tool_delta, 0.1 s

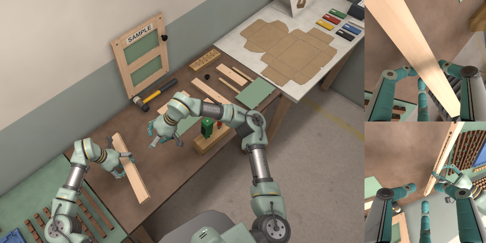R -138 969 532, -47 88 -7, -87 -48 -11, 44, tips 0 -30 146, 26 15 146, -26 15 146. L -280 1114 480, 45 89 9, 76 -43 49, 39, tips 0 38 147, 14 -17 142, -14 -17 143. Base. Camera 1233, -3 84 54, 100 3 0

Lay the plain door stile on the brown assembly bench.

R515519527493504492501t500499500i500499500m500499500 L486553486468492520485t500484496i501508499m499508499 B500500500
